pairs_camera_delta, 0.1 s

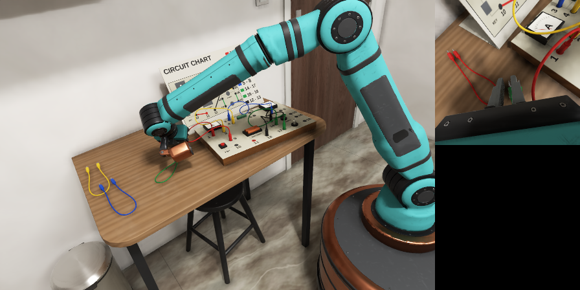R -136 -11 1015, 23 29 93, 97 -3 -23, 15. Base. Camera 1298, -15 -84 -52

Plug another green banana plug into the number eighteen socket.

position x=+3 y=+10 z=+10 rotation rx=+0.1 ry=+0.1 rz=+0.0 | base forward=+0 left=+0 turn_left=+0.0
